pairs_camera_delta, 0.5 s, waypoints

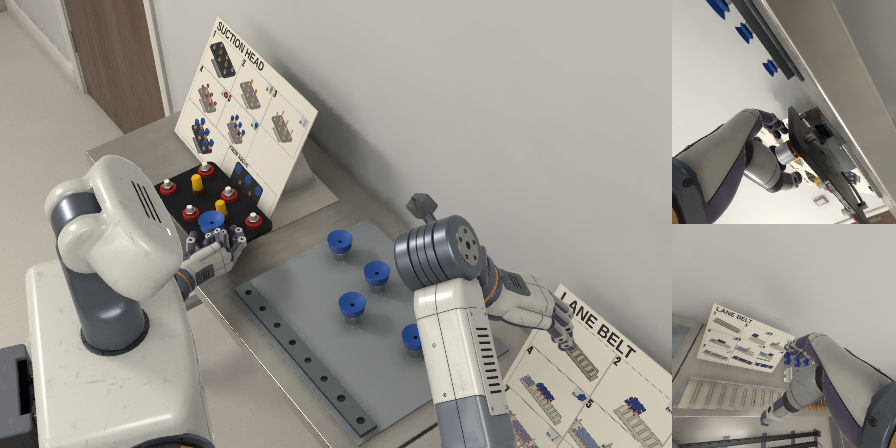R 207 138 1171, 3 71 70, 96 -22 18, 96, tips 15 -12 123, 21 106 124, 4 106 125, -13 107 122, -28 104 102. L -242 23 1931, -7 -68 73, -100 8 -3, 63, tips 15 -8 124, 23 -86 126, 7 -86 125, -10 -40 65, -21 -39 59. Base. Camera 1445, -3 -71 -70

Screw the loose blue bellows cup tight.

R: thumb thumb_x=+0 thumb_y=+0 thumb_z=+0 | L: position x=-1 y=-18 z=-18 rotation rx=-0.5 ry=+0.2 rz=-0.1 grip=+1 thumb thumb_x=+0 thumb_y=+1 thumb_z=+0 index index_x=+0 index_y=-1 index_z=+0 middle middle_x=+0 middle_y=-1 middle_z=+0 ring ring_x=+0 ring_y=+0 ring_z=+1 little little_x=+0 little_y=+0 little_z=+0 | base forward=+0 left=+0 turn_left=+0.0
